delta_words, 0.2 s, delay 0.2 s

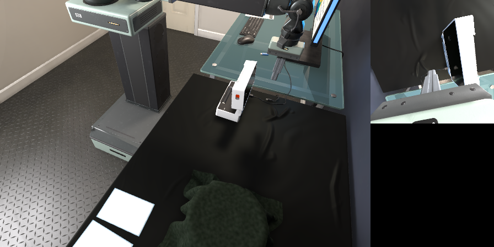R 359 511 704, 0 100 0, -91 0 42, 0. Camera 689, 1 75 66, 100 -1 0

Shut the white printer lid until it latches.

R down 46 open 1
